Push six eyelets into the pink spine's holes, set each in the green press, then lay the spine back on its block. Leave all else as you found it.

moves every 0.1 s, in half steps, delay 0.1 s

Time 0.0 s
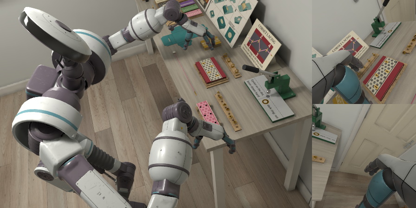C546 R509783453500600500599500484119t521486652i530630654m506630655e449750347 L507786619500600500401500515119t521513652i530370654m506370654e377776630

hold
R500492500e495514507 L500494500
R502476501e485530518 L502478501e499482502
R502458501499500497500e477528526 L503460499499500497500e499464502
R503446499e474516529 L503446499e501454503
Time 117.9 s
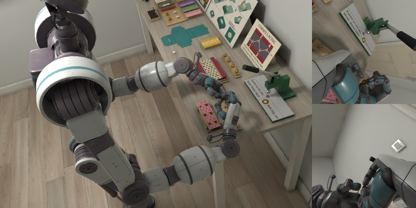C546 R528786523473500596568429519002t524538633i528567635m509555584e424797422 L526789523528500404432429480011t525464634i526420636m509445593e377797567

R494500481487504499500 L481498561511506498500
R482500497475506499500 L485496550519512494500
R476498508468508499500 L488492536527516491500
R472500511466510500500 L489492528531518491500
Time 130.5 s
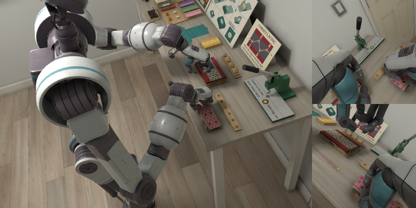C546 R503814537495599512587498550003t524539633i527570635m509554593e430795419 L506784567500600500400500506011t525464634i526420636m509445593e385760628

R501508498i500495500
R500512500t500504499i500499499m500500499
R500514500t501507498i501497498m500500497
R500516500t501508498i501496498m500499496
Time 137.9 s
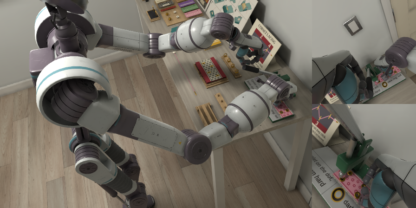C546 R597815531492599511582500558001t524542634i527573636m509555581e489764441 L560755540500600499404500472000t524452633i528435635m509445585e452755592

R497500507
R500502506
R499506502
hold
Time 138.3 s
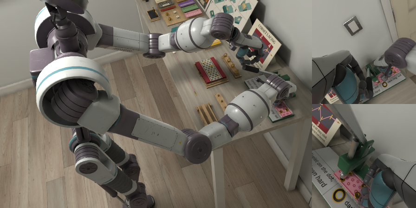C546 R597815532492599511581500559001t524542634i527573636m509554583e489764442 L560755540500600500404500472000t524452633i528435635m509445585e452755592

R500504500
L500500500
R500502500
R500502500
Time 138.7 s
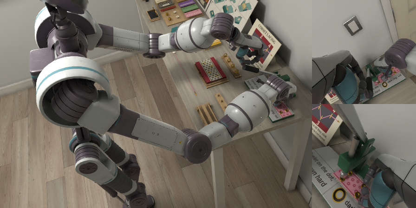C546 R597816532492599511581500559001t524542634i527573636m509554583e489764442 L560755540500600500404500472000t524452633i528435635m509445585e452755592

hold
R500504500
hold
R500502500t501504498
Ri501496498m500501499
Rt501505498m500501498
Ri501495498m500501497
Rt501506497i501495497m500500497
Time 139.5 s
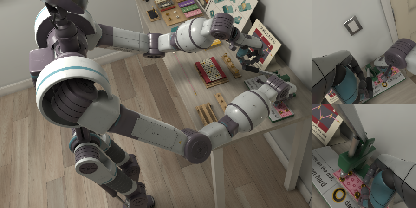C546 R597816532492599511581500559001t524542634i527573635m509555582e489764442 L560755540500600499404500472000t524452633i528435635m509445585e452756592

Ri501494497
Rm500500498
hold
L500504500
R500500500500498500500 L498514499
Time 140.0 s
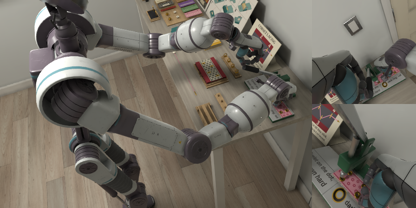C546 R597816532492599511581500559001t524542633i527573635m509555579e489764442 L560755540500600499404500472000t524452633i528435635m509445585e452756592

R501498503i501495498 L494524498
Rt500504498i500496498 L485536494
Rt500503499i500497499m500500502 L475546493
Rm500500503 L467560492i501502499
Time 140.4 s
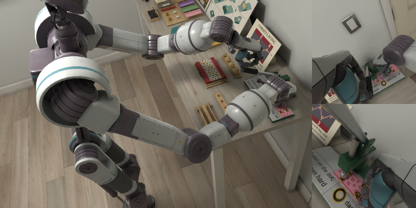C546 R597816532492599511581500559001t524542633i527573635m509555579e489763442 L558760539500600500404500472000t524452633i528435635m509445585e447760592

Rm500500504 L468568490
L472572489t501498500i500502499e459530506
L478570491
L486556497
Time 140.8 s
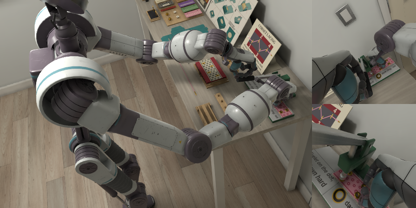C546 R597815532492599511581500559001t524542634i527572636m509555583e489763442 L552773537500600500404500472000t524452632i528435635m509445585e441765593

L493540497t500499500
L496524499i500501499
L498518499t501498499i501503499
R500500500499500502500 L498516499t501495498i501505498m500500498
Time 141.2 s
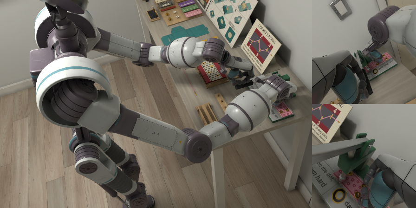C546 R597815532492599511581500559001t524542634i527572636m509555583e489763442 L550781537500600500404500472000t524451633i528435635m509445585e436768593

L498516499m500500496
L500516500
L498518499m500500497
R502502501 Lm500499497
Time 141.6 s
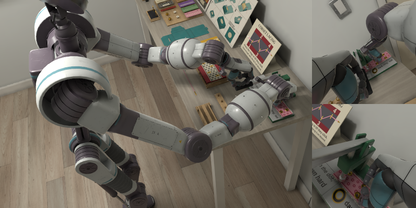C546 R597815532491599511581501559001t524542634i527572636m509555583e490763442 L550783537501600500404501472000t524451632i528436634m509445582e435769592

hold
hold
hold
hold
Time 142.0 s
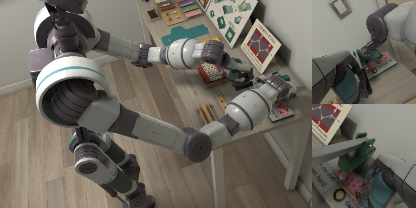C546 R597816532491599511581501559001t524542634i527572636m509555583e490763442 L550783537501600499404501472000t524451632i528436634m509444579e435769592

hold
R506496500
hold
hold
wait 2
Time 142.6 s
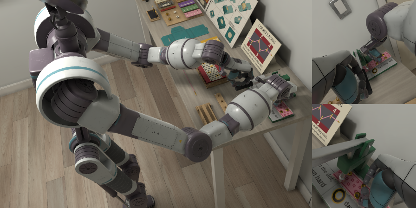C546 R597815532491599511581501559001t524542634i527572636m509555583e490763443 L550783537501600499404501472000t524451632i528436634m509444579e435769592

L500522500
L500526500
R504500501 L498530499
R506502502 L498534499
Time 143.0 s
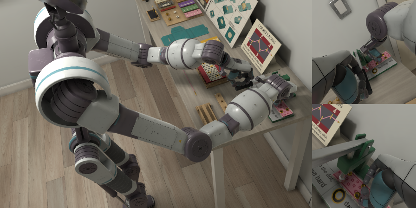C546 R597815532491599511581501559001t524542634i527572636m509555583e490763443 L550783537502600499404501472000t524451632i528436633m509444579e435769592

hold
L500532500
R503500499 L500518500
L500498500
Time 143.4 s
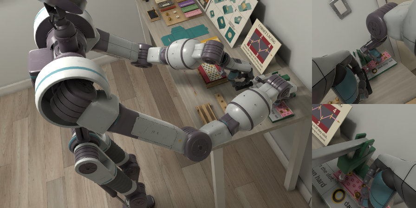C546 R597815532491599511581501559001t524542634i527572636m509555583e490763443 L550783537501600499404501472000t524451631i528436633m509444579e435769592

R502500501 L506470502
R500496500m500499501 L511440504e530472505
R491496496 L517422506
R481500495 L519430505
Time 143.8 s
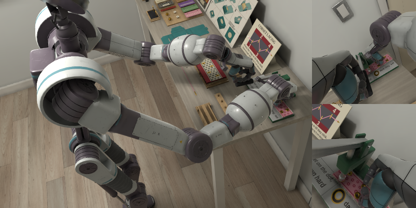C546 R598815532491599511581501559001t524542634i527572636m509555583e490763442 L552775537501600500404501472000t524451633i528436635m509444579e438767593

R473508492 L519450505
R471506491 L518464505
R475502493 L510482502
R480504497 L504496501
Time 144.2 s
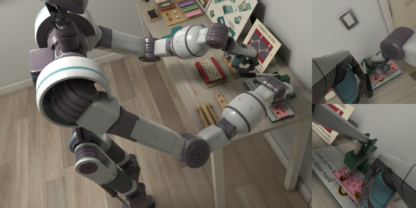C546 R592815530491599511581501559001t524542634i527572636m509554584e486767438 L556764538500600499404500472000t524451633i528436635m509444579e446761592

R488504498
Lt501499499i500501499m500500499
Lm500500502
Lt500500499i500501499m500501504
